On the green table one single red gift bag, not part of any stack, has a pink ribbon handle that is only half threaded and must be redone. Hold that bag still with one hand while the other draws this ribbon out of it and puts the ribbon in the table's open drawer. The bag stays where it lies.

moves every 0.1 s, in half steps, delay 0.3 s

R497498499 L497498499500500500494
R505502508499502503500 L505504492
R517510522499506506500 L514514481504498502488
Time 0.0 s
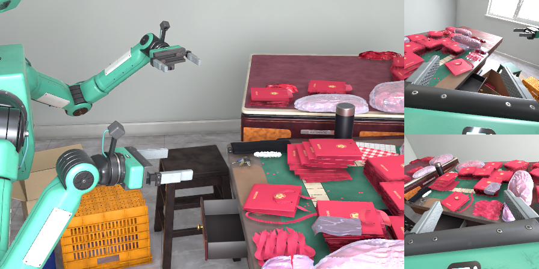C523 R488631516587517547547501412110e386695472 L485623673551509414414502449110e382670734

R534522537498510511500 L529528467505498504500
R548530552498512516497 L539540453508498505487
R558536563498514518500 L548548442509496506500
R561538568497518521500 L553550439510496508486
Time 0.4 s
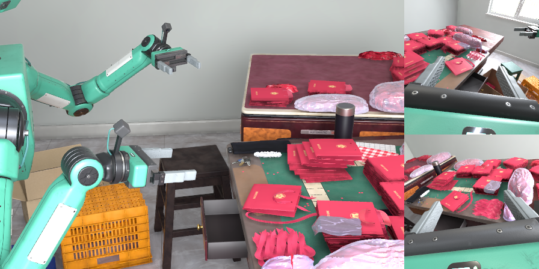C523 R491633519588520544544502410110e388695472 L487625670552511415415502448093e383670733

R562540572496518524500 L554552436510496508500
R562540572497518521497e614488540 L554552436512496507487
R562540572497518521500e612496561 L554554436512496507500
R562540572498516523500e607498576 L552554437510496508486
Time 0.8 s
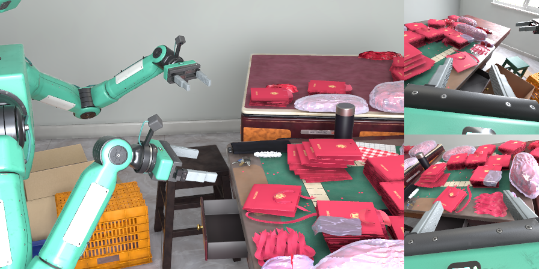C523 R502640532588532535535505406107e406691471 L497635659552518417415501447066e392671728

R562538572496516524500e597500587 L552552437510494508500
R560538573495516522497e589494585 L552552437512494507487
R559538576497516521500e585470561 L552552437512496507500
R559538576498516523500e587448541 L554554436510496508489
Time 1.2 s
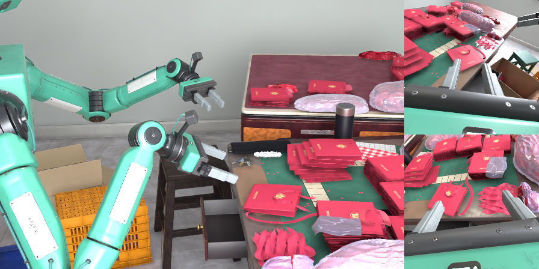C523 R516650548586547522521508402104e430689483 L510647645553528420417500445039e403671720

R559538571497516521500e582438537 L554552436510496508500
R557540573498514518497e576438539 L552554437509496506486
R557544573499514520500e570438545 L552556440509496506500
R556550571498516523500e565438555 L550560441512496507500
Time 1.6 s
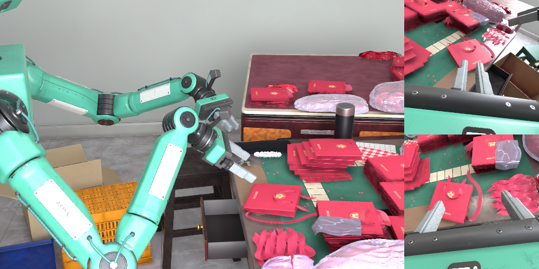C523 R532660566577563508505506400101e449683497 L524661629554538425419500442015e414670709

R550554565498516523500e556440556 L544560447512496507500
R542558556498516523500e549442554 L538558456510494508500
R529550541498514518500e537450542 L529550467509496506500
R518536527499508513500e524464530 L519534478507498503500
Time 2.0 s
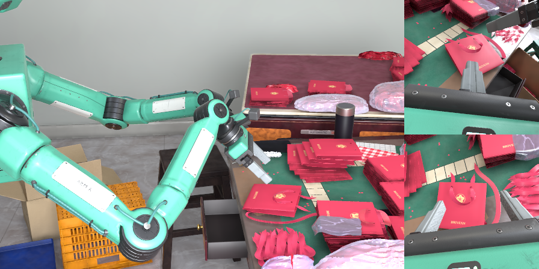C523 R545671582567574496491503400098e465669507 L536674615553547429420500440000e424669696

R507522514502504506500e513480516 L507518488
R500508507502502503500
L498498501
hold
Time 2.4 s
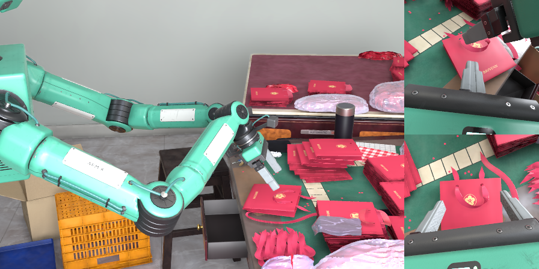C523 R551680589558581489482499402098e473658517 L542684609552553433421500438000e429667685

hold
hold
L497496502
R496494501 L495494503
hold
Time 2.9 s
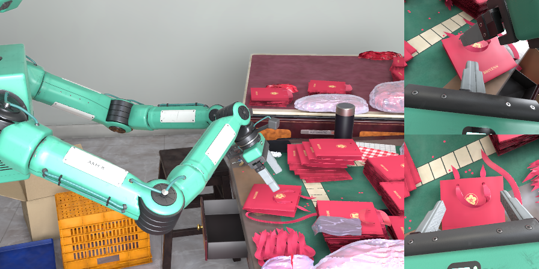C523 R551681590556582489482500402098e474657517 L542685608553553433421500438000e429667684

hold
hold
R503510501e504492499 L499512496
R507520500e505486497 L502528492
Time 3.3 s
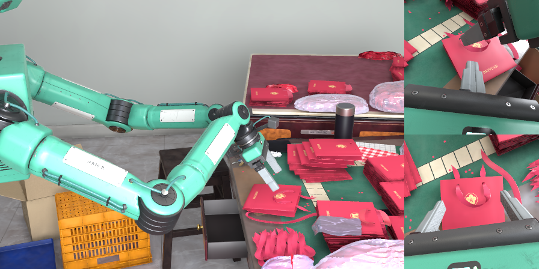C523 R551681590556582489482500402098e474657517 L542684608553553433421500438000e429667685

R509524499e503492501 L502536489
R507524500 L501534490
R507526500 L498530494
R504524499 L499524498
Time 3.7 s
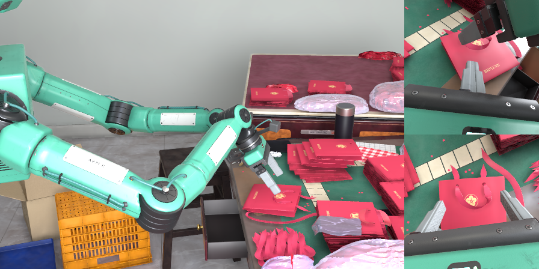C523 R552684589556582489482500402098e475656516 L542688607553553433421500438000e429668683

R502522499 L500520500500498500500
R500522500 L498516501
R498520501 L496510501
R497518502
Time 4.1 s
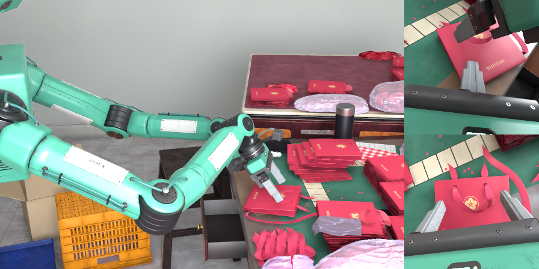C523 R554690589556582489482500402098e474657517 L543695606553553433421500438000e429671680

R497510502
hold
R498498501
hold
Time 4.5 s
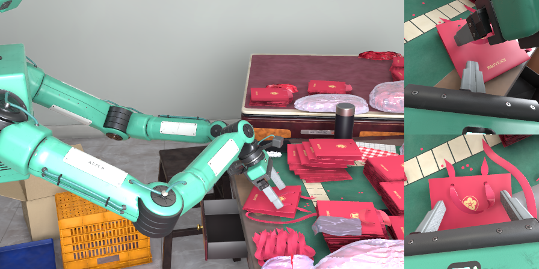C523 R554695589556582489482500402098e473659517 L543697606553553434422500437000e428672680

R498498501500500500490 L498500501
R498498501500500500490 L498502501
R498498501500500500490 L498504501
R498498501500500500490
R498498501500500500490
R498500501500500500490
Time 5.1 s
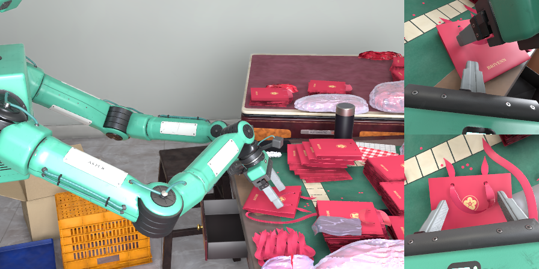C523 R554695589556582489482500402088e473659517 L543697606553553434422500438000e428672680

R498498501500500500460
R498498501500500500490
R498498501502500499460
R498498501502500499490
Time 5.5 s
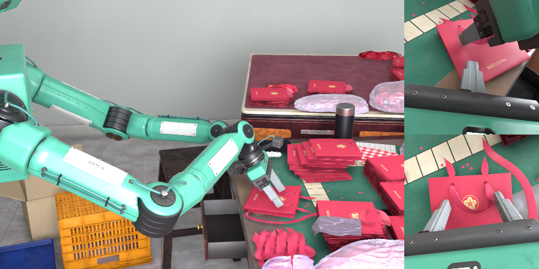C523 R554695589556582489482500402078e473659517 L543697606553552433422500438000e428672679

R500498500500500500490
R500498500500500500490
R498498501500500500490
R498498501500500500490
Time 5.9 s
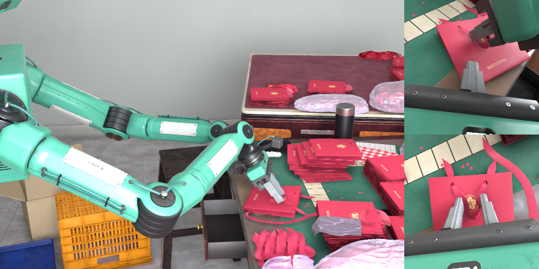C523 R554695589556582490482500402019e473659517 L543697606553552433422500438000e428672679

R498498501500500500490
R498498501500500500492
R498498501500500500494
hold
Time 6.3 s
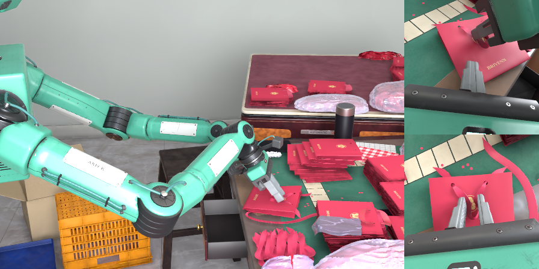C523 R554695589556582490482500402020e473659517 L543697606553552433422500438000e428672679

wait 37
R497496499
R494484502
R491472504
R488464503
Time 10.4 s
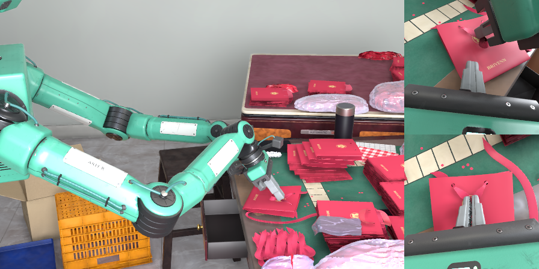C523 R554695589556582490482500402003e473659517 L543697606553552433422500438000e428672679

R488462503
R489460502
R491458504
R491452504
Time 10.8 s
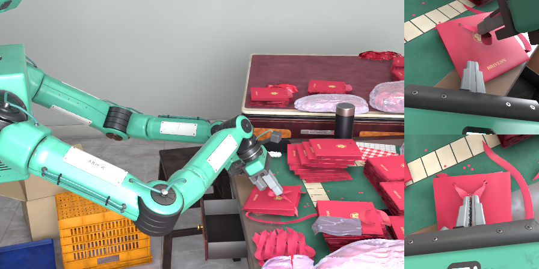C523 R553691590556582490482500402003e474658516 L543697606553552433422500438000e428672679

R491442504
R489436502e514466503
R491436501e517450496
R494446502e514456500
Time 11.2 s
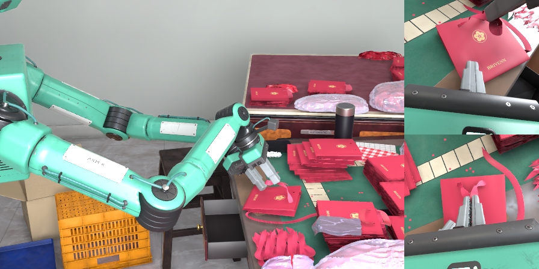C523 R551682590556582490482500402003e475654516 L543697606553552433422500438000e428672679

R495460503
R497480502
hold
R498498501
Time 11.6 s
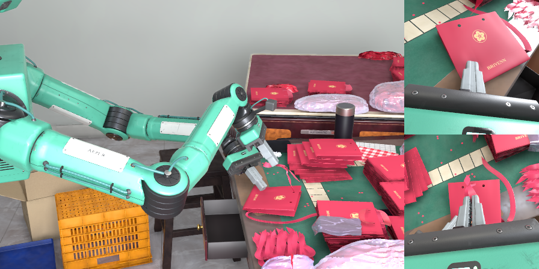C523 R549668591556582490482500402003e478645515 L543697606553552433422500438000e428672679

hold
hold
hold
hold
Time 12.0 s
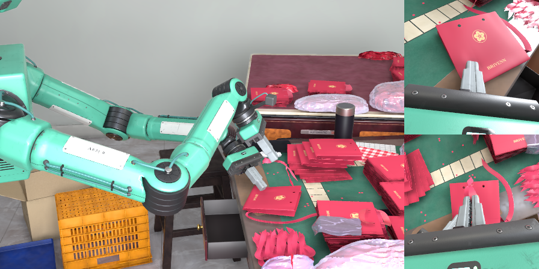C523 R549665591556582490482500402003e478644516 L543697606553552433422500438000e428672679

hold
hold
hold
hold
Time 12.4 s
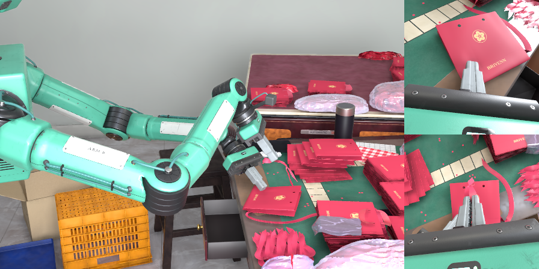C523 R549665591556582490482500402003e478644516 L543697606553552433422500438000e428672679

hold
hold
hold
hold
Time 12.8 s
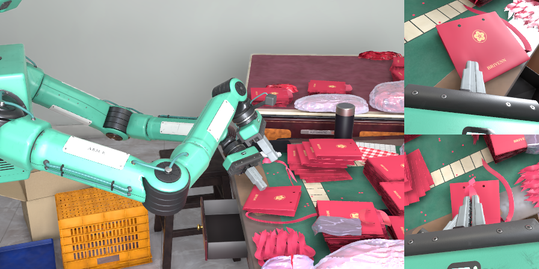C523 R549665591556582490482500402003e478644516 L543697606553552433422500438000e428672679

hold
hold
hold
R479500501
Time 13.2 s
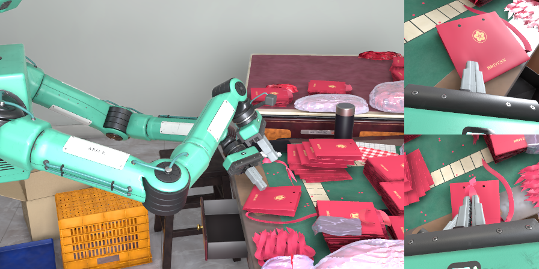C523 R549665591556582490482500402003e478644516 L543697606553552433422500438000e428672679

R459502503498498501500
R436504504498496501500e497490478
R418508506499496503500e496490472
R405510505501496504500e496488472
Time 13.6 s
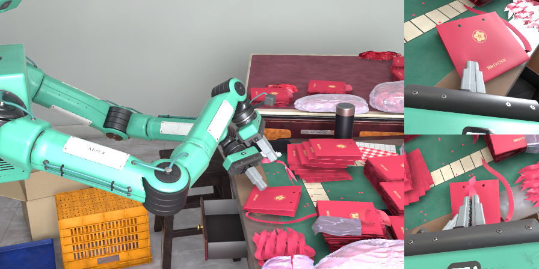C523 R547665591556582490482500402003e478645515 L543697606553552433422500438000e428672679

R399512506501496504500e496488476
R397510507499496503500e499484479
R399518506501496504500e498486482
R406532506501496504500e498488487 L497504502
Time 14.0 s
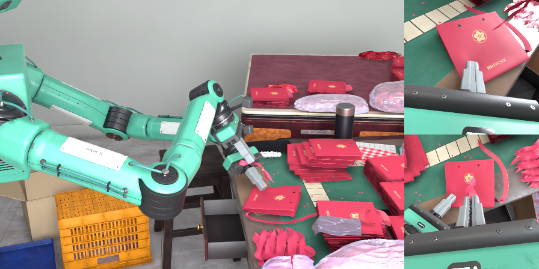C523 R531667592555583491485500401003e477643509 L543697606553552433422500438000e428672679

R422548505501496504500e497498492
R453566505e495516496
R481576503e492530503
R501578504e491534501 L498504501
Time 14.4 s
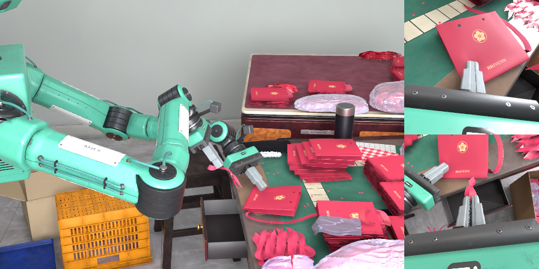C523 R509672593554584493488500401003e477640505 L543697606553552433422500438000e428672679

R511574502
R518568502
R521558503
R520554501
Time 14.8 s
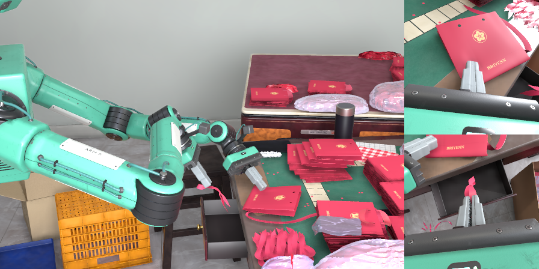C523 R504688594553585494489500401003e475645504 L543697606553552433422500438000e428672679

R519550500
R516548502
R511544502
R508544502
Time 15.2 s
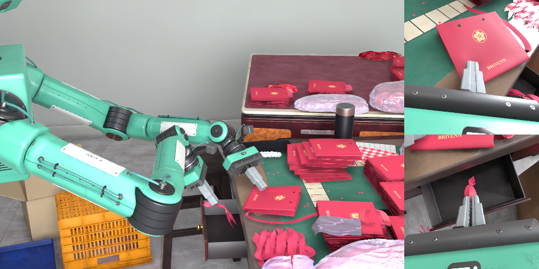C523 R508702594553585494489500401003e473651505 L543697606553552433422500438000e428672679

R508542502
R506536501
R504530502e500506507
R503516501
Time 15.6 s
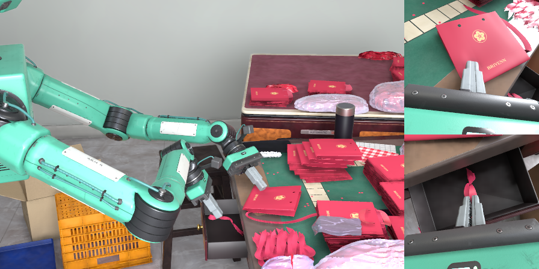C523 R511712594553585494489500401003e472655505 L543697606553552433422500438000e428672679

hold
hold
hold
R498498501500500500540
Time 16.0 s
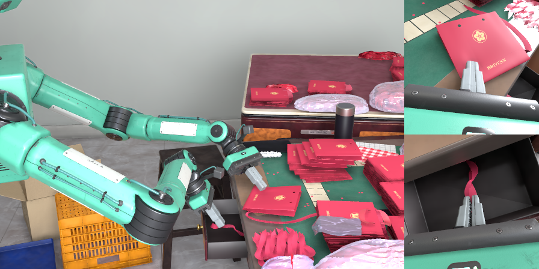C523 R513719594553585494489500401003e471657506 L543697606553552433422500438000e428672679

R498498501500500500540
R498498501500500500540
R498498501500500500540
R498498501500500500540
R500498500500500500527
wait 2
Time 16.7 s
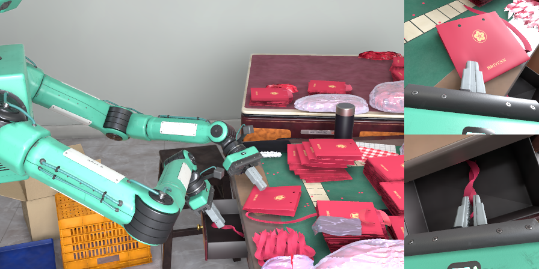C523 R513719594553585494489500401007e471657506 L543697606553552433422500438000e428672679

R498490501 L497496502
R496474501 L497484502
R493454500 L497472499
R490438499 L497464499
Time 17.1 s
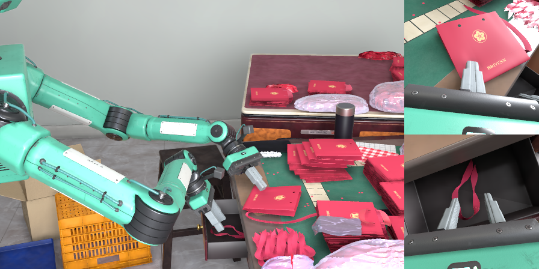C523 R513719594553585494489500401044e471657506 L543697606553552433422500438000e428672679

R488430500500500500504 L496460505500500500510
R487426502 L494460513
R481422500500500500515 L491458527500500500534e502482525
R478414500 L490454543e498480537
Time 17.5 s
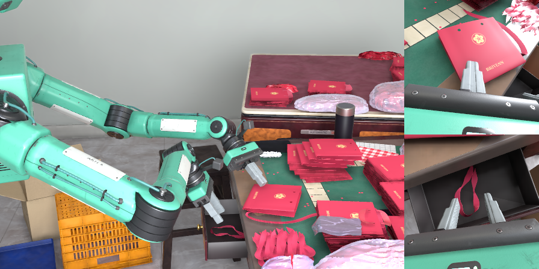C523 R512710594553585494489500401044e472654505 L543692606553553434422500438000e429670681

R476414499499500498512 L487450554500500500537
R476420499 L486450555
R481436500498502501505 L487458546500502500519
R486454500 L490470533
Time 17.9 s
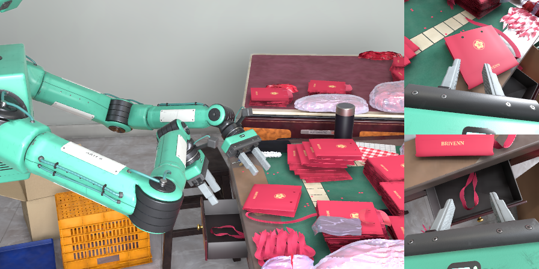C523 R509696594553585495489501401063e474647504 L542685610553553434422500437040e429667687

R491474501500500500500 L495482518
R496488501 L498490508
hold
L497498499
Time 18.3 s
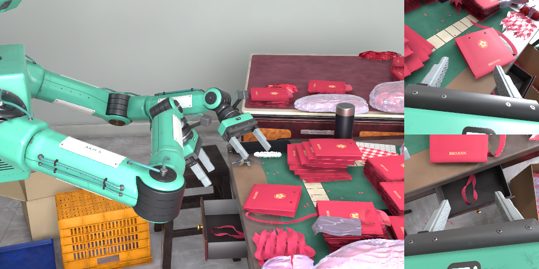C523 R504679594553585494488500401080e476642505 L539675621552553434422500438080e427664694

hold
hold
hold
L497500499
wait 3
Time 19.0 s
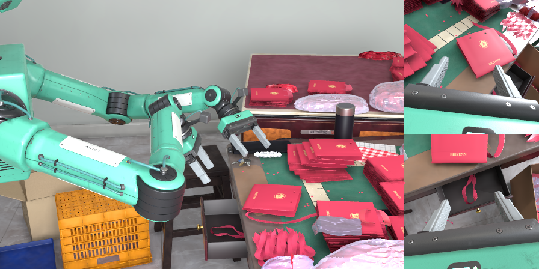C523 R504678594553585494489500401080e476641504 L539674622552553434422500438080e427664695

hold
hold
hold
hold
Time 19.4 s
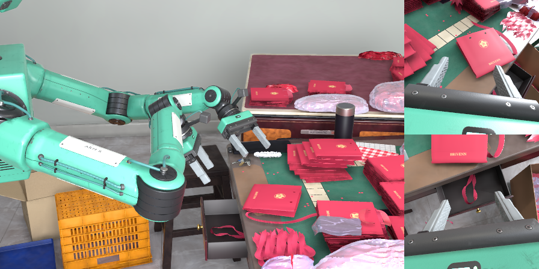C523 R504678594553585494489500401080e476641504 L539674622552553434422500438080e427664695

hold
hold
hold
hold
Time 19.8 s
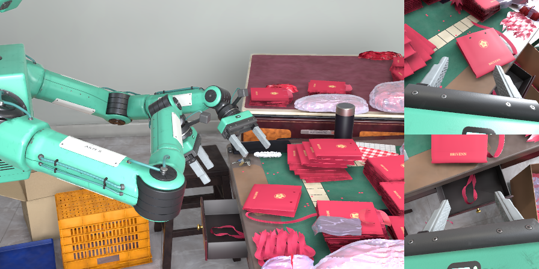C523 R504678594553585494489500401080e476641504 L539674622552553434422500438080e427664695

done
